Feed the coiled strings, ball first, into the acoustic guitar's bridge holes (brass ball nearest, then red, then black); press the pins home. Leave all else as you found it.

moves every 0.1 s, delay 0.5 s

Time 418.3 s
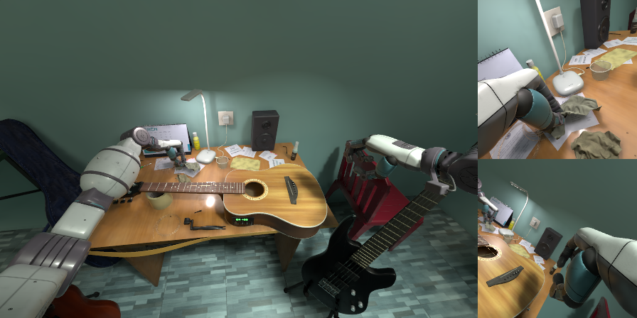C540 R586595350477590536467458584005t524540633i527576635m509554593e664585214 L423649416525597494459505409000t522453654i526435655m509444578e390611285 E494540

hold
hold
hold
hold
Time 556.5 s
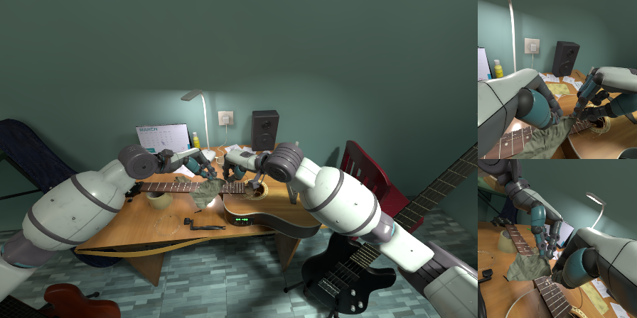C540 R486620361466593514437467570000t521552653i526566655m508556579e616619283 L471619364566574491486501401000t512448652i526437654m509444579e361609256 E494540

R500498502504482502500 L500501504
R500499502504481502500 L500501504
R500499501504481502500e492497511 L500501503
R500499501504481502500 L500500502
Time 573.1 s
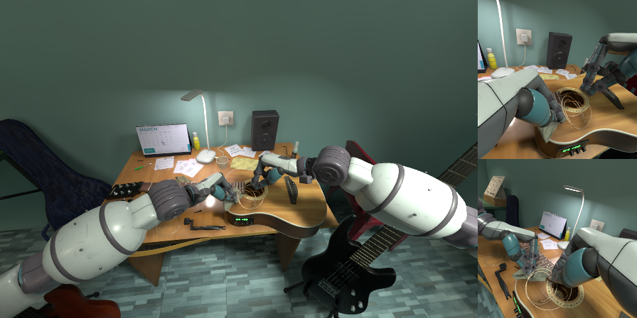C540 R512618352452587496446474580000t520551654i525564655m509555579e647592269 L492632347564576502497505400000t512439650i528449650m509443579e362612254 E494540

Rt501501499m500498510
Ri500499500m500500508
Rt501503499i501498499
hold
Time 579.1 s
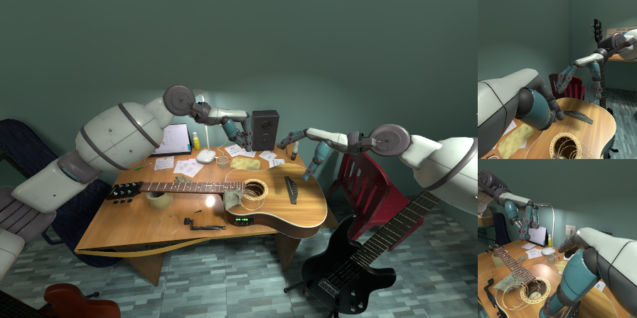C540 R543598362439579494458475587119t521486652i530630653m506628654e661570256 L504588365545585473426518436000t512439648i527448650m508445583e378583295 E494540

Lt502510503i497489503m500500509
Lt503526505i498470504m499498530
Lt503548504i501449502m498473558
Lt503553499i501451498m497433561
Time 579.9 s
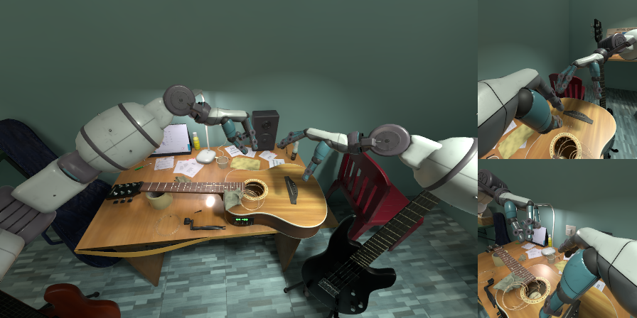C540 R543598362439579494458475587119t521486652i530630653m506630654e661570256 L504588365545585473426518436010t517462655i531418659m508447603e378583295 E494540

Li499497499
Lt501501500
hold
Li499500500
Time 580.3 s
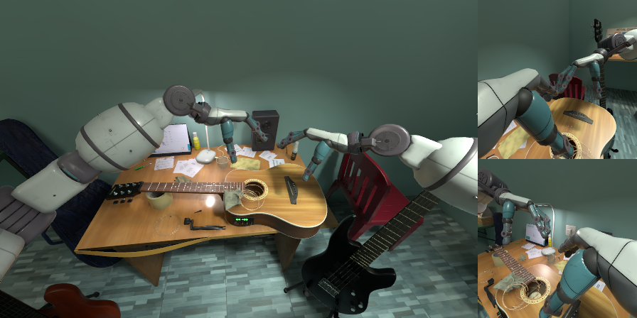C540 R543598362439579494458475587119t521486652i530630653m506630654e661570256 L504588365545585473426518436111t520510653i532375655m506380655e378583295 E494540

Ri499500500m500495500
Ri496500500m500472496
Ri494500499m501439476
Ri493500499m502436452
Rm502456448
Rm502482466
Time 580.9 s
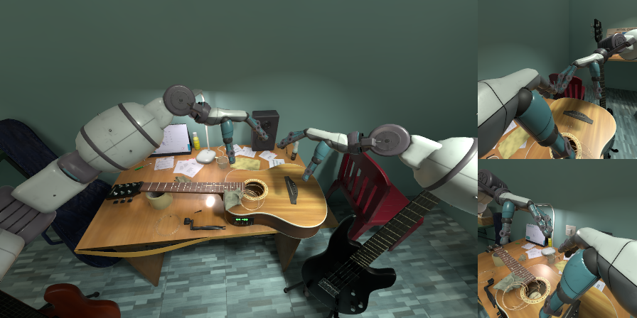C540 R543598362439579494458475587119t521486652i530630653m506630654e661570256 L504588365545585473426518436119t521514652i530370654m506370655e378583295 E494540

Rm501495488
Rm501498492
hold
hold
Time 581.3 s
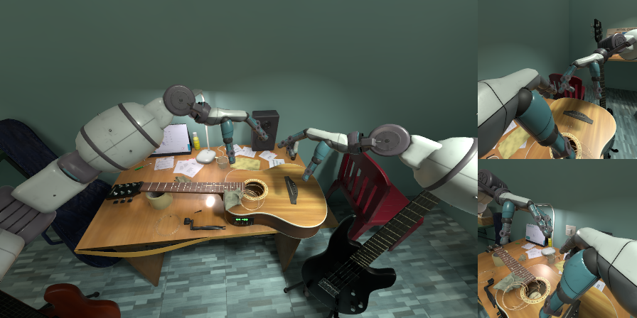C540 R543598361439579494458475587095t521486652i524629653m507572632e661570256 L504588365545585473426518436119t521514652i530370654m506370655e378583295 E494540

Rm500500499
hold
R498501499t500502501i499490502 L498502498501501501500t500493502i500502501m500502500
R492508495500501499500t500505501i499487502 L492511492505505504500t500489502i500505501m500505500
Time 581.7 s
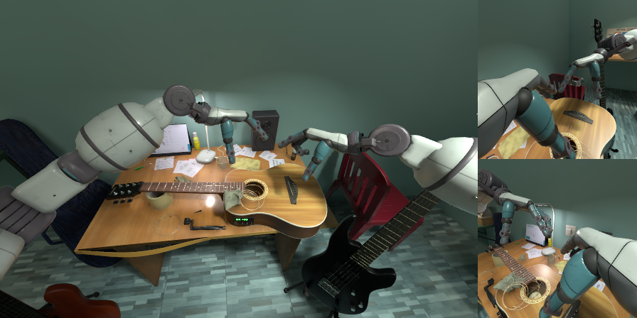C540 R543598361439579494458475587086t521486652i522630652m508555598e661570256 L504588365545585473426518436119t521514652i530370654m506370655e378583295 E494540

R485515491499502498500t500509502i500485502 L485519486510509507500t500487501i500508501m500509500
R480520489499503497500t500511501i500488500 L481524482513511508500t500488500i500510500m500511500
R480519489499503497500t500512501i500489500 L480524481513512509500t500490500i500510500m500511500
R481519489499503497500i500489500 L480525481513512509500t500490500i500510500m500511500
R481519489499503497500i500490500 L481524482513512509500t500490500i500510500m500511500
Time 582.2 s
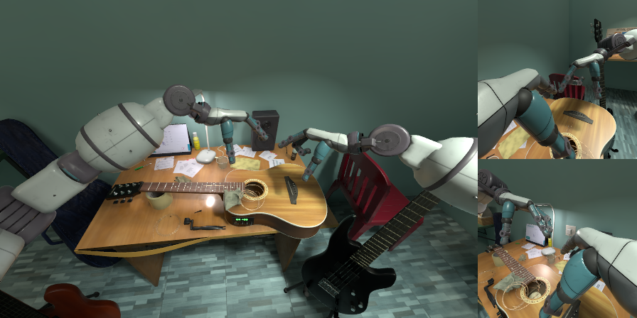C540 R542598361439579494458475587085t521486652i522628653m509555593e661570256 L504589365544585473425518436119t521513652i530371654m506370655e377583295 E494540

R481520488499503496500t500501498i500489500 L482526483513511509500t500489500i500511500m500511500
R481520488498503496500t500504499i500489500 L485526485511510508500t500489500i500511500m500511500
R480520489498503496500t500508499i501489500 L489527490506506506500t500491500i500511500m500511500e491503489
R482518491499503497500t500510500i501489500 L494529495502503503500t500491500i500511500m500511500e495506491
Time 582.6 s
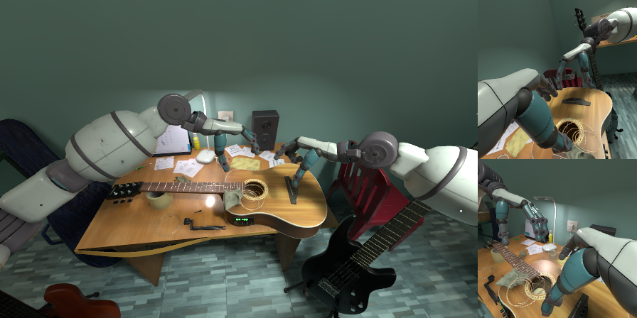C540 R536605358442581495460477589064t521497654i521610654m509555593e660573257 L497598359532593482415519450094t521497653i530383655m506382655e372584290 E494540

R489511494t500511500i501489500 L497530499t500492500i500511500m500511500e497509492
R497505497500501499500t500511500i501489500 L500529500t500492500i500511500m500511500
R500500500t500511500i501489500 L500517500t500497500i500505500m500505500
R500499500t500511500i501495500 Lt500497500i500504500m500504500
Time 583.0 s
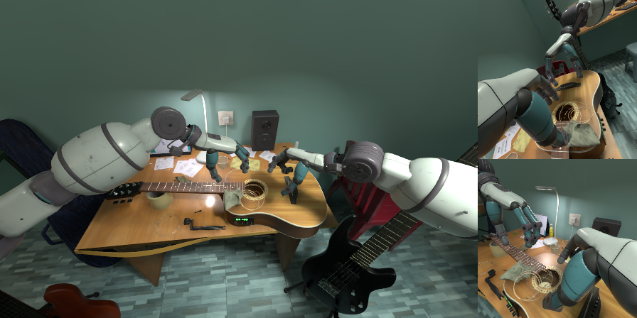C540 R528613353446584495462481591052t521504654i521597655m509555593e658579259 L489608353518598495407516467069t521485653i530396655m506396655e367586284 E494540

Rt500511500i501495500 Lt500501500i500501500m500501500
Rt500511500i500498500 Lt501494499i500505499m500503499
Rt500511500 Lt500498500i500501500m500501500
Rt500512500 Lt500496499i500503499m500502499
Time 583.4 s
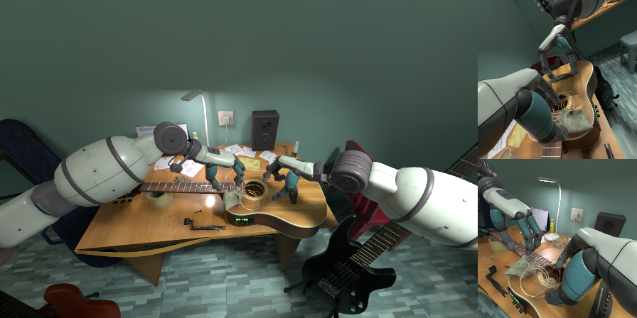C540 R524618350448585496465482592035t521514653i523585655m509555593e655584260 L487618351516599496406514470048t521476653i530408655m506408655e365589280 E494540

Rt500503499i500496499 Lt500491498i500505499m500503499
Rt501508497i502489497m500500497 Lt500500501i500499500m499500500
Rt500501500i500501500m500499500 Lt500502501
Rt500503500i500499500 Lm500498501
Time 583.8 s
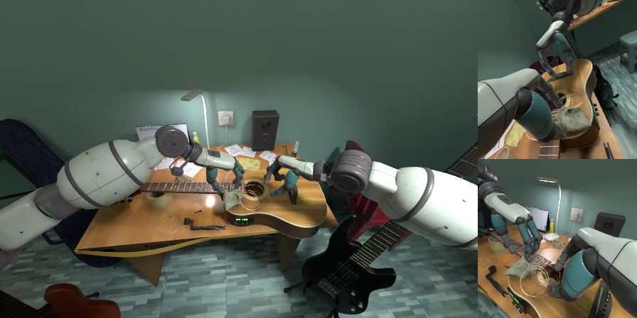C540 R524618350448585496465482592016t521529653i524576655m509555593e655584261 L487621351516599496406514470039t521473653i530413655m506413655e366590280 E494540

Rt501509498i501494498m500500498
Rt499499501i499503501m500501501
Rt500499501i500503501
Rt499496502i499508502m500500502 L501506499500500502500
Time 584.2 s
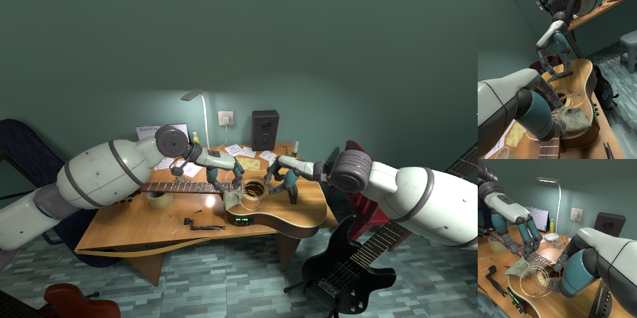C540 R524618350448585496465483592005t522538652i524572654m509555592e655584261 L487621351516599496406514470028t522465652i530418654m506416654e366590280 E494540

L501514498501501505500
L501520497501502506500
L501520498501502506500
L500518499500502504500
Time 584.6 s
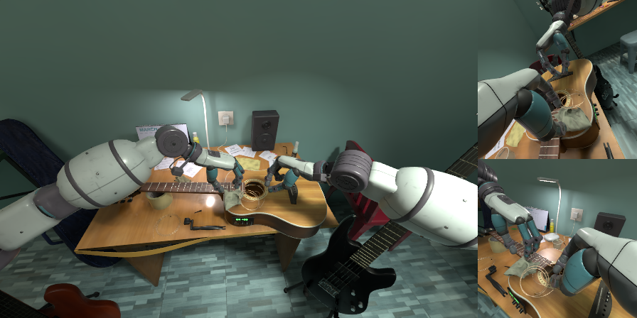C540 R524618350448585496465483592000t522545651i525567653m509554591e655584261 L487621351516599496406514470035t521470654i530414654m506414654e366589280 E494540

L500516499
L500514500500500501500
L501513499
L501509500
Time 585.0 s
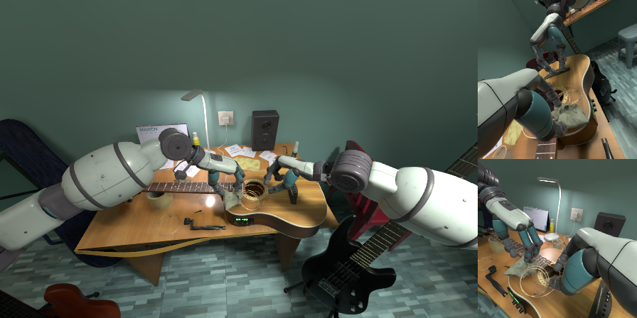C540 R524618350448585496465483592004t522541653i524575655m509554593e655584261 L487626351511599497405509471035t521470654i530414654m506414654e367590281 E494540

hold
hold
L499505499
hold
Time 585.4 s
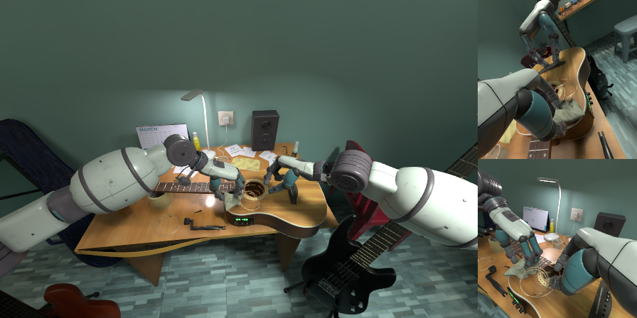C540 R524618350448585496465483592004t522541653i524575655m509554593e655584261 L487633350507600497404506473035t521470654i530414654m506414654e368592281 E494540

Lt500496500i500501501m500500502
Lt500493499i500504500m500503501
Lt500493500i500505500
Lt500495500i500506500m500504501
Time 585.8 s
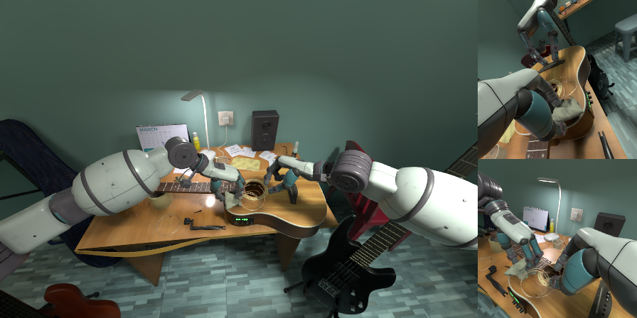C540 R524618350448585496465482592004t522541653i524575655m509554593e655584261 L487634351507600498404506473035t521470654i530414654m506415653e368593281 E494540

Lt500497500i500505500
Lt500496500i500505500m500504501
Lt500496500i500506500m500505500
Lt500496500i500506500
